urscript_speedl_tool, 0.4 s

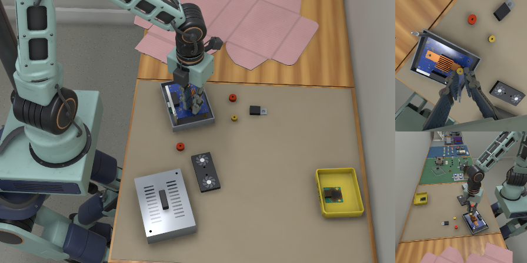R -26 1113 848, 0 100 0, 84 0 -55, 14. Base. Camera 1176, -1 82 57, 100 1 0

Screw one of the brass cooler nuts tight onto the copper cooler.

speedl(in_tool([0.005, 0.013, 0.000, -0.01, 0.01, -1.69]), a=5)
rq_move(201)
set_base([0.000, 0.000, 0.000])
